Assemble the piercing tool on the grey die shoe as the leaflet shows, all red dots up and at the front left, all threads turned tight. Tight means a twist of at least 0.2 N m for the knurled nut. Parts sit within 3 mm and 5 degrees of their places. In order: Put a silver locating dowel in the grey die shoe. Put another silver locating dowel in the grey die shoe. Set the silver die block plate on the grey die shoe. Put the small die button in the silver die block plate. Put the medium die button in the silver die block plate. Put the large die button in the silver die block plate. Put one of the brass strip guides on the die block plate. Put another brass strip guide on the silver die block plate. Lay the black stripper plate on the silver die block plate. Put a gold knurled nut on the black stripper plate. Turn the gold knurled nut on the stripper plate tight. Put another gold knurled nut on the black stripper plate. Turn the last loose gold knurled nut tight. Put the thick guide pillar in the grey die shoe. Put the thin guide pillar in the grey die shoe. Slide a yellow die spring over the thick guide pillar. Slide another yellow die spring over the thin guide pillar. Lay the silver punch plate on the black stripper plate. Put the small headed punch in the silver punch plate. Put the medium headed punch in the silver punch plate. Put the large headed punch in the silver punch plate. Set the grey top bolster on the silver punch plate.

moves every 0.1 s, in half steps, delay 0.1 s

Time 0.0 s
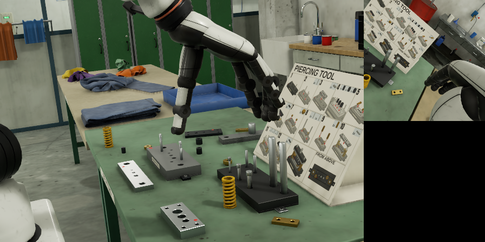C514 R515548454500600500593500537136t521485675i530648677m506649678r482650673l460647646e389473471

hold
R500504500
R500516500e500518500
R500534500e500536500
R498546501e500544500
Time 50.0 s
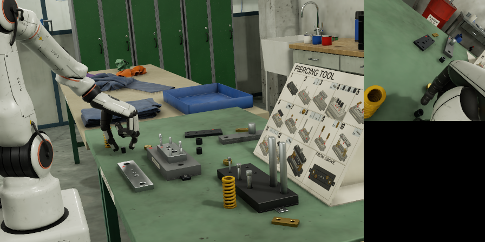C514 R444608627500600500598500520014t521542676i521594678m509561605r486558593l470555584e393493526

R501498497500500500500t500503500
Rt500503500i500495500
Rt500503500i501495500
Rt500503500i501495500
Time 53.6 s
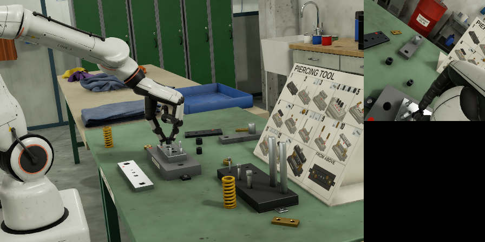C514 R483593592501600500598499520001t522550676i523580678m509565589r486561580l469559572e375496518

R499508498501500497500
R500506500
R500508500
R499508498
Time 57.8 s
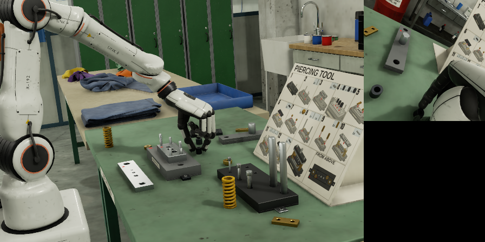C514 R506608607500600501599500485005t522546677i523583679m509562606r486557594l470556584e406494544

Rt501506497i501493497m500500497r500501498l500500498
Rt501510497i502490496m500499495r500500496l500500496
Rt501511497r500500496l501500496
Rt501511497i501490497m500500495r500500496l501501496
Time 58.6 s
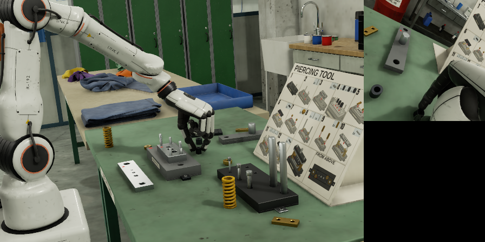C514 R506608607500600501599500485003t521547676i522581678m509561597r486557586l470557578e406494544

R485450483500496500500
R471444471500494500500m500500496r500501497l500501497
R456440457500490500500
R446446444500488500500m500501497r500502498l500501498
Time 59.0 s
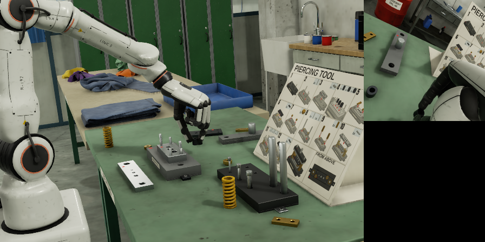C514 R503598604501600501599499487003t521547676i522581678m509562593r486558582l469558574e399493537

R439458436498486501500
R438478439499486503500m500502498r499502498
R448500447499488503500
R463514461499490503500
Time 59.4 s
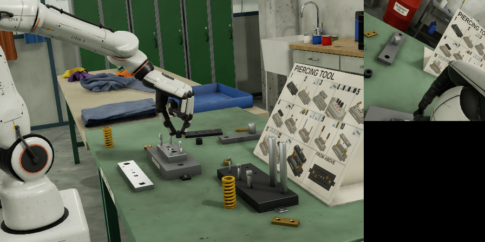C514 R490589592501600501600499497004t521547676i522581678m509563590r486560580l469559573e381495522

R482522481
R493520492
R499510498
R499502498498500501500
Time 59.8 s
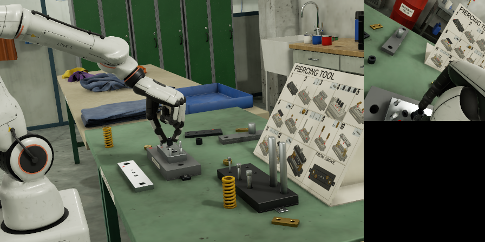C514 R485593586500600501600499502004t521547676i522581678m509564589r485560580l469559572e375497518

hold
hold
R502500499
R502506499501500497500
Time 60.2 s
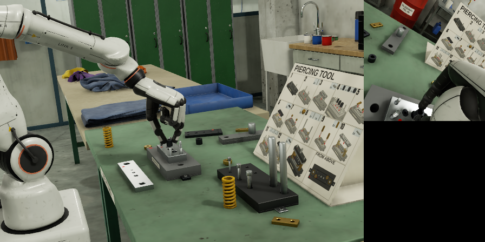C514 R485593586500600501600500502004t521547676i522581678m509564589r485560580l469559572e375496518

R500510500500502496500
R500508500
R502506499
R502506499
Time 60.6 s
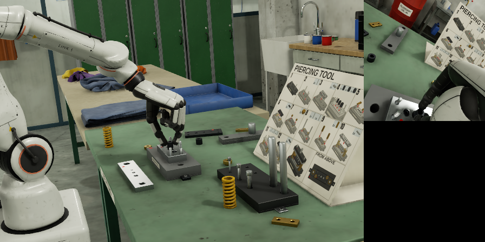C514 R485595586502600500600498501004t521547676i522581678m509564589r485560580l469559572e376496518

R500508500
R499506498
hold
hold
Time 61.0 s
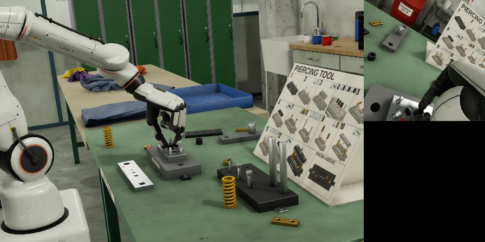C514 R485596586502600500600498501004t521547676i522581678m509564589r485560580l469559572e377496518

hold
Rt501507498i501493497
R500498500t500502499i500498499
R500496500t500499500i500501500
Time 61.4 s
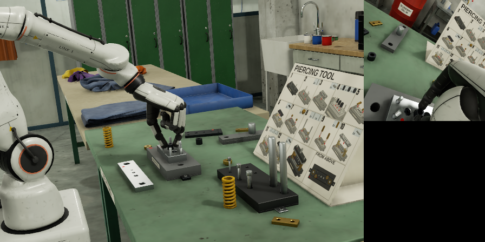C514 R485596586502600500600498501005t521547676i523581678m509564589r485560580l469559572e376496518

Rt500499500i500501500
R501496497t500498500i500502500
R501494497t500498500i499503500
R500486500t501494500i499509500m500500503r500499502l500499502
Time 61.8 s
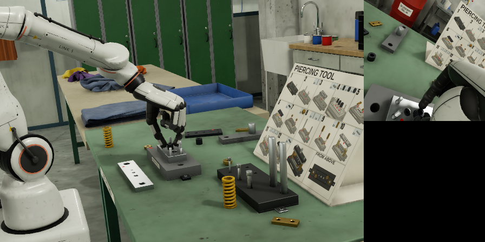C514 R485596586502600500600498501008t521545677i523583678m509564589r485560580l469559572e376496518

R501474502t501490500i499513500m500497506r500499505l501497504
R505458509t500486500i499515500m500498511r500499505l501497508
R511450522t500491500m499500507r500498509l501499505
R525456550t500496500m499500504l500500503
